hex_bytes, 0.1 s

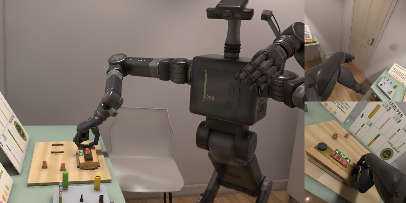R -238 497 1356, 0 100 0, -94 0 -34, 9, tips 15 30 107, 17 64 108, 6 44 64, -10 41 57, -22 41 52. L 244 109 907, -73 68 1, 10 10 99, 96, tips 15 12 123, 21 -106 124, 4 -106 125, -13 -107 122, -28 -104 102. Camera 1320, 1 21 98, 100 -7 0

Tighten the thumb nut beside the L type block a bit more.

8008008007F67FB930FFF800800800800800800800800800800800800800800800800800800800800800000800800800800800800800800800800800800800800800
